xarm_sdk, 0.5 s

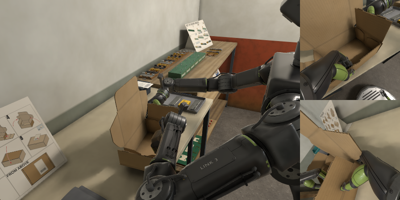R 537 -94 90, -52 78 -33, 85 43 -31, 94, tips 14 -7 124, 21 102 125, 4 102 125, -12 102 121, -28 97 106. L 398 30 52, -23 -37 -90, -97 14 19, 0, tips 18 -40 124, 21 -53 124, 4 -51 124, -12 -47 120, -27 -53 109. Base. Camera 113 716 638, 42 -79 -44, -88 -47 -2
right.set_servo_cartesian([537.1, -93.6, 90.0, -136.8, -62.9, 77.3])
right.set_gripper_position(835)
right.move_thumb(14.0, -7.3, 123.7)
right.move_index(21.0, 101.5, 124.8)
right.move_middle(4.0, 102.5, 124.8)
right.move_ring(-12.2, 101.6, 121.3)
right.move_little(-27.7, 97.1, 105.8)
left.set_servo_cartesian([397.8, 30.1, 52.2, 168.2, -23.0, -93.4])
left.set_gripper_position(0)
left.move_thumb(18.1, -40.0, 123.5)
left.move_index(21.2, -52.8, 123.5)
left.move_middle(4.3, -50.9, 123.5)
left.move_ring(-12.3, -47.4, 119.9)
left.move_little(-27.3, -53.0, 109.3)
base.move(0.0, 0.0, 0.0)

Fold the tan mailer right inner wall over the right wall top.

right.set_servo_cartesian([527.9, -97.6, 89.1, -135.9, -62.9, 75.2])
right.set_gripper_position(759)
right.move_thumb(15.6, 2.2, 126.1)
right.move_index(21.1, 96.2, 126.7)
right.move_middle(4.3, 100.4, 125.6)
right.move_ring(-12.3, 97.0, 121.7)
right.move_little(-27.8, 97.5, 105.9)
left.set_servo_cartesian([397.4, 29.2, 48.0, 167.6, -22.9, -93.3])
left.move_thumb(19.3, -74.2, 106.0)
left.move_index(20.3, -39.1, 117.7)
left.move_middle(4.2, -44.8, 121.0)
left.move_ring(-12.1, -46.5, 119.4)
left.move_little(-27.3, -52.9, 109.3)
base.move(-0.1, -0.2, 0.0)
